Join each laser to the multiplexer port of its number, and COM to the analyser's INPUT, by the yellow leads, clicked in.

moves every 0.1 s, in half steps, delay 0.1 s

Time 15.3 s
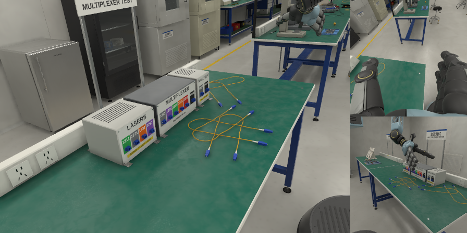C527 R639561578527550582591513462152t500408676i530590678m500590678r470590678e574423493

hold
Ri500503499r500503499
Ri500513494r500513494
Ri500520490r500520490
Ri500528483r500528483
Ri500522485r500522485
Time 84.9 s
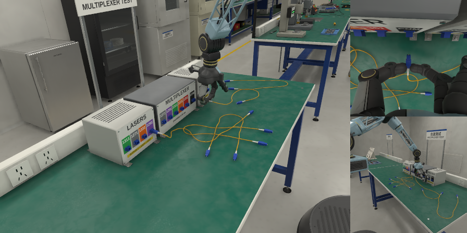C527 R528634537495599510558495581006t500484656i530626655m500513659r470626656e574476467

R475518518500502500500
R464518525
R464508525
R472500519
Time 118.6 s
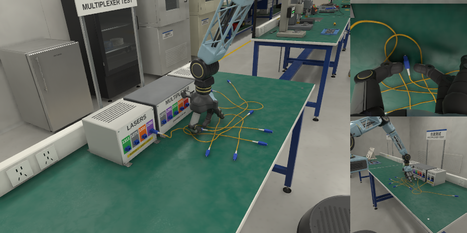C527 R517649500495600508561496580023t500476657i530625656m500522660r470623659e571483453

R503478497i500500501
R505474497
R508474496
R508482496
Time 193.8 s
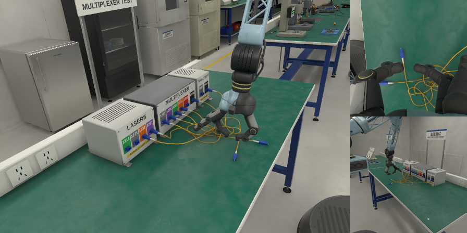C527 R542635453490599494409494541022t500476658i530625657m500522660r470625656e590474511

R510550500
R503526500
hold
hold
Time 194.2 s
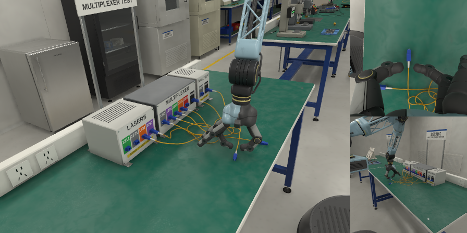C527 R544644453494600493406497534022t500476658i530625657m500522660r470625656e587480511

hold
hold
R495512496
R491526492
R492530494
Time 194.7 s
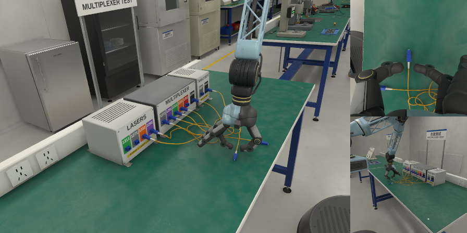C527 R544645452494600493406497535022t500476658i530625657m500522660r470625656e586482511

R497522497
R502516501
R502512501
R500508500
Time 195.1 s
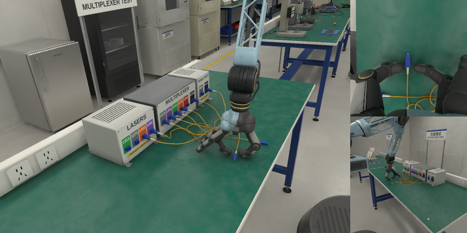C527 R543650452494600493406497535022t500476658i530625657m500522660r470625656e584484510

hold
Rt500499501
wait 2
Rt500502501m500497500
Rt500504501m500495500
hold
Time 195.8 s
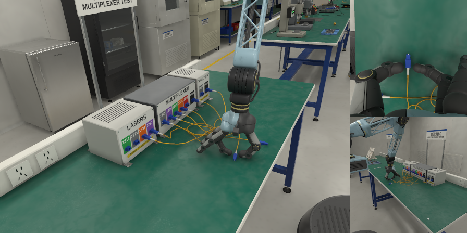C527 R543650452494600493406497535018t500478657i530625657m500519660r470625656e584485510

Rt500503501m500495500
Rt500503501m500495500
Rm500495500
Rt500503501m500499500
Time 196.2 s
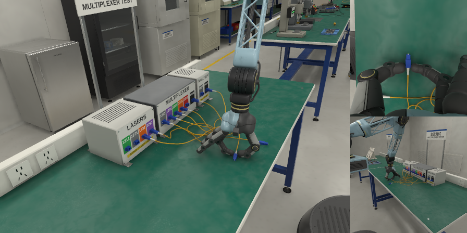C527 R543650452494600493406497535010t500481657i530625657m500514660r470625656e584485510

Rt500506497i500497503m500488493r500496503
Rt500514491i500493506m500476483r500493506
Rt500520486i500493506m500467474r500493506
R500500500i500492506m500469476r500492506
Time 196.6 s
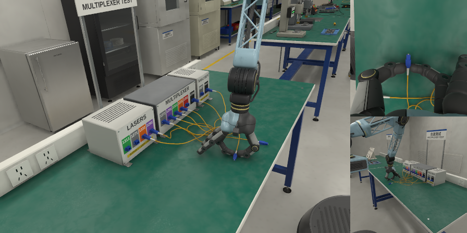C527 R543650452494600493406497535006t500483656i530619662m500513659r470620661e584485510

R500496500t500520488i500492506m500467476r500492506
R500490500i500492506r500492506
R500484500i500492505m500467475r500492505
R500478500t500520487i500492505r500492505
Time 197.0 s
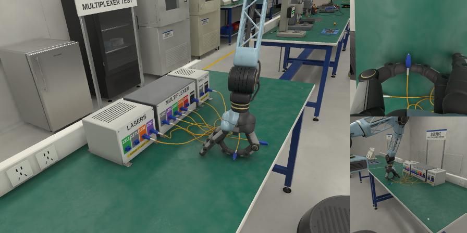C527 R543648452494600493406497535006t500484656i530610669m500512659r470612667e584483510

R500472500i500493504r500492505
R500472500500502500500i500492504r500492505
R500478500r500492505
R500486500i500494503r500491504
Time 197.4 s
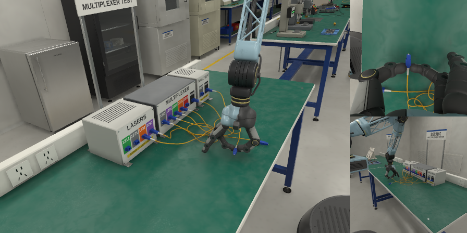C527 R543643452494600493407496535006t500484656i530601674m500512659r470602673e587479511

R500492500i500494503r500493503
hold
hold
hold
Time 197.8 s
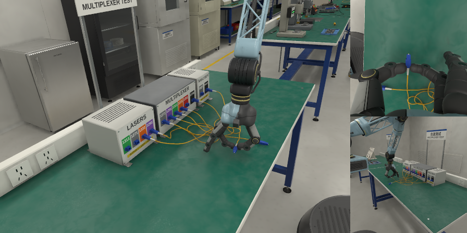C527 R543642452494600493407497535006t500484656i530595676m500512659r470596675e587479511

Ri500517491r500515492
Ri500521487r500521487
Ri500521487r500521487
Ri500518486r500516488
Ri500512490r500511491
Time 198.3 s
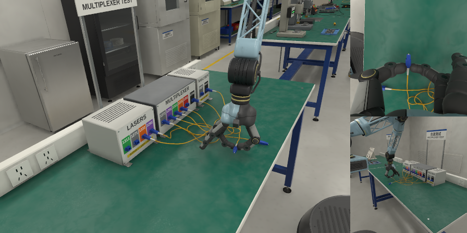C527 R543642452494600493407497535006t500484656i530617663m500512659r470617663e587479511

Rr500508494
hold
hold
hold
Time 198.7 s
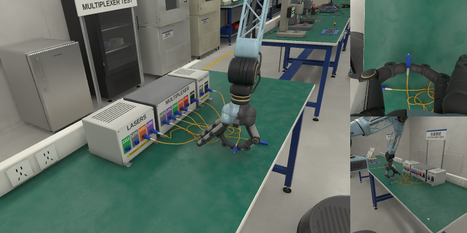C527 R543642452494600493407497535006t500484656i530623658m500512659r470626655e587479511

R498484499
R496466499500502500500
R486444499500514503500
R477438497499528507500
R465446495500536513500
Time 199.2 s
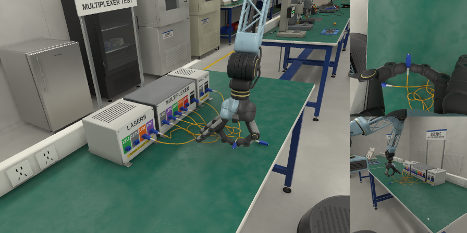C527 R541634451492599494409495541006t500484656i530623658m500512659r470626655e591471510

R465462495499536517500e508442437
R464472494499532520500e503440417
R462474492496532520500e502456434
R457478493494536521500e501488486
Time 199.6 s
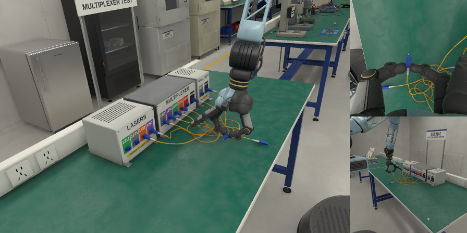C527 R534627450479598497423485562006t500484656i530623658m500512659r470626655e592461497

R451484496492540519500e499522536
R443486495488544518500e496544559
R428488490483552515500e489548548
R414490489477560509500e483546527
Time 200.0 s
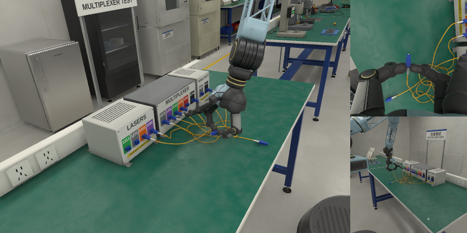C527 R523623449466594498446482582006t500484656i530623658m500512659r470626655e591467505

R406496488474562507500e477546512
R406498485473564504500e474550507
R408504487473564504500
R408506487474562500500e467562502
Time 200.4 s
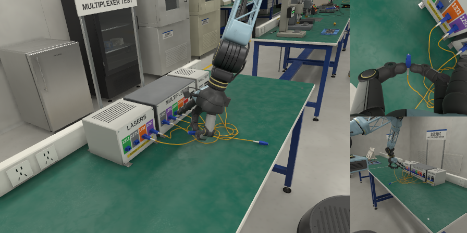C527 R504622447462593498488497599006t500484656i530623658m500512659r470626655e586477506

R418512490482558488500e463574501
R427514492488554477500e457578486
R437518495496550471500e454578468
R441520496500544469500e451580452
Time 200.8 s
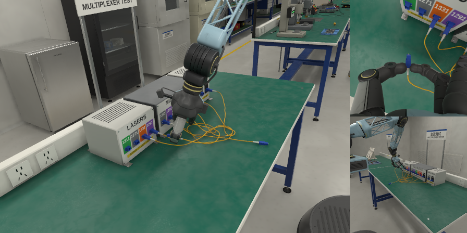C527 R488625445472596501529507595006t500484656i530623658m500512659r470626655e577492504

R443522503502538468500
R440528513504534473500
R441530519506528479500
R451526522503518490500
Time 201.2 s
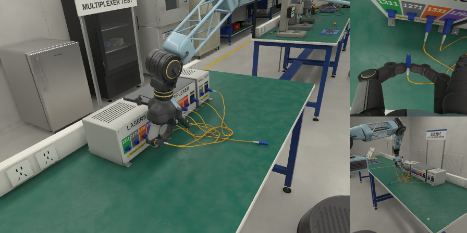C527 R477630447495600507554497584006t500484656i530624658m500512659r470626655e568510492

R466518519
R483506515
R495502503
hold
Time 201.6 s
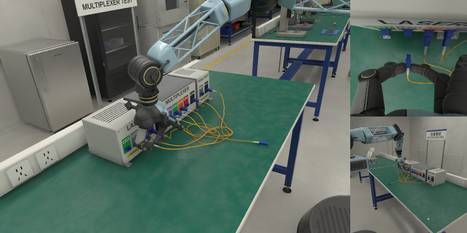C527 R471634450498600508558494581006t500484656i530624658m500512659r470626655e567515490

hold
hold
hold
R485508509
R472516516
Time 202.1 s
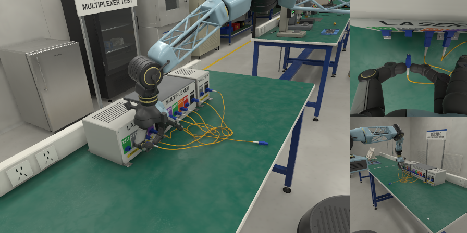C527 R471634450498600509558494581006t500484656i530624658m500512659r470626655e566516490

R462516521
R464508522
R472500519
R483500512
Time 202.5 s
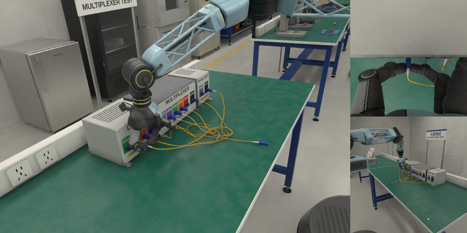C527 R464636454498600508558494581006t500484656i530624658m500512659r470626655e565523486

R488500508
R488498508
hold
hold
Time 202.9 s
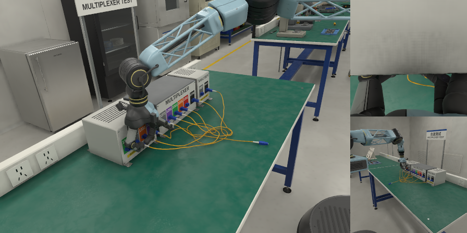C527 R462636455498600508558494581006t500484656i530624658m500513659r470626655e565524485

hold
R491500505503502503500
R485500509502504504500
R483500512503504505500
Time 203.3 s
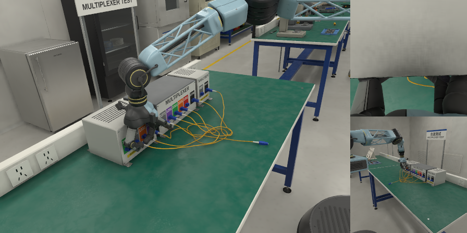C527 R461636455498600510559494580006t500484656i530624658m500513660r470626655e564524485

R480500515503504505500
R477502515
R476502517
hold
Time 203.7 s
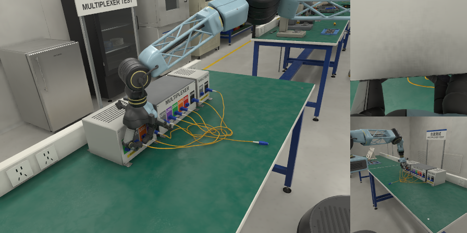C527 R460636456496599512561493579006t500484656i530624658m500513660r470626655e564525483

hold
R488502508
R496502505
R502502501
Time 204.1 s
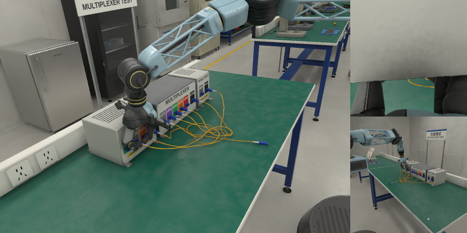C527 R460636456495599512561493579006t500484656i530624658m500513660r470626655e564524484

R503502500
R503502500
hold
hold
Rt500510494i500501499m500481489
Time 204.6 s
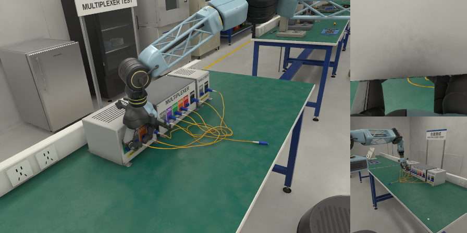C527 R460636456495599512561494579006t500484657i530624658m500513660r470626655e564523485

Rt500500499i500501500m500499500
Rt500499500m500500501
Rm500501500
Rt500499500
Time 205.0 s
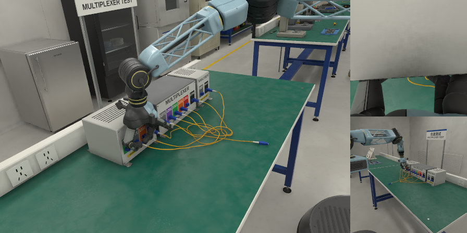C527 R460636456495599511561494579009t500482657i530623658m500514661r470626655e564523485

Rm500501499
Rt500495499m500505499
Rt500492500m500508499r500499501
Rt500493501m500508500
Rt500497501i500501499m500505500
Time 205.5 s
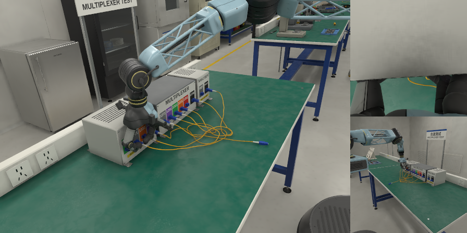C527 R461637456495599511561494579020t500477657i530624658m500520659r470626656e564523485

Rt500500501m500502501r500499501
hold
R507496498m500500501
R519488492i500502498
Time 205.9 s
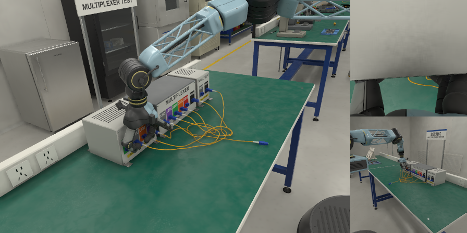C527 R461636456495599511561494579024t500476658i530623659m500523660r470625657e564523485

R537476486497508503500
R555466486496522505500m500499500
R564462491493536512500
R568468499488546518500
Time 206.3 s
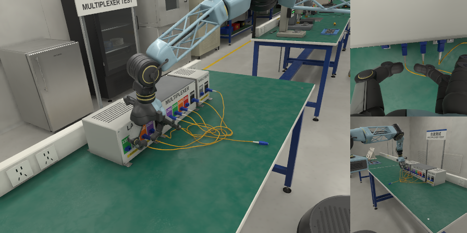C527 R470631453492599510571499570023t500476658i530623659m500522660r470625657e568510493

R567472503483548525500e545394555
R563480508481546526500e546402542
R559482507481544523500
R555488509482542522500
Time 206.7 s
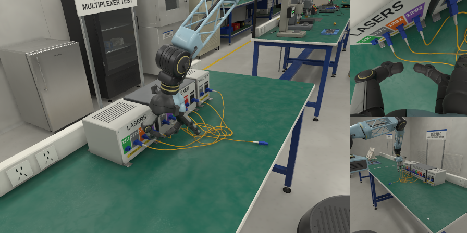C527 R483626454476597504588520542023t500476658i530623659m500522660r470625657e577490501

R549488509483538517500e530420491
R546492507483534515500e525430479
R543494507483532512500e522440476
R545496508484534510500e520448475
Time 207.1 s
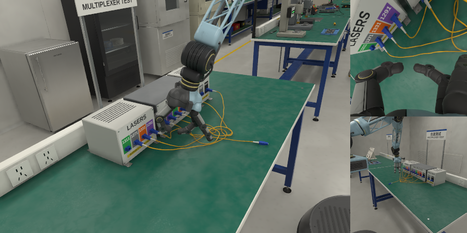C527 R492625455465594501593534516023t500476658i530623659m500522660r470625657e583475498

R548492508484536507500e520452478
R553494507483540505500
R558496511482542500500e521474512
R567498513480548499500e526496557
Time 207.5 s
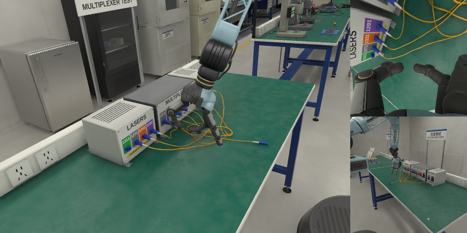C527 R502623457461592500591538486023t500476658i530623659m500522660r470625657e587466495

R573498515477556497500e530504574
R580500516475562495500e532500565
R584500514475562495500e532494552
R587502514475564495500e533498555
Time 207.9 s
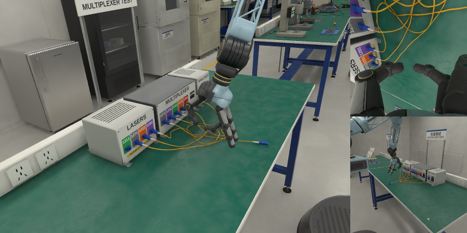C527 R518623460463593500578531445023t500476658i530623659m500522660r470625657e594466508

R589504518475566495500
R589506518477568494500
R588508515477568494500
R585512515476568488500
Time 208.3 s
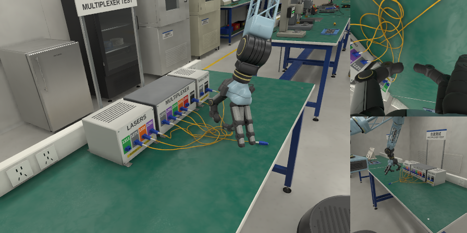C527 R536623463466594502544517412023t500476658i530623659m500522660r470625657e601468521

R584516517477566481500
R580518516477566474500
R580522513480564468500
R574530514482562462500e505514517
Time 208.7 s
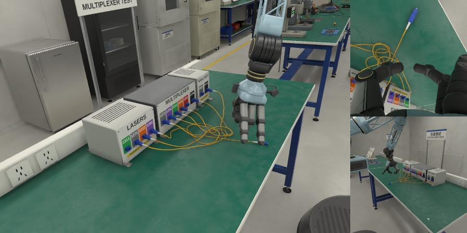C527 R553627466481598499500499400023t500476658i530623659m500522660r470625657e606470529

R570540516484562459500
R558548511488554464500
R543552507493542474500e473524489
R530552504495530483500e456492441
